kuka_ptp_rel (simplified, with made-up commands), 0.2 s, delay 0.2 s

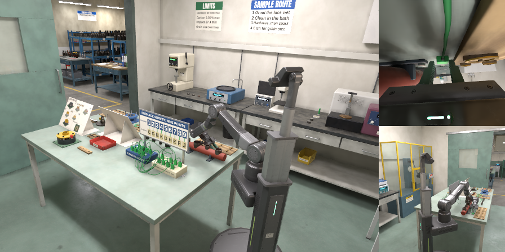R joints -27 75 54 -12 104 -12, 540 123 22, -61 -55 -57, 67 -74 0, 31. Torso joints 471. Base. Camera -1220 689 948, 92 -17 -36, -17 -99 4

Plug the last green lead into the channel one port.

PTP_REL {A1 0.02, A2 0.06, A3 -0.06, A4 -0.05, A5 0.11, A6 -0.02}
GRIP(0.0)
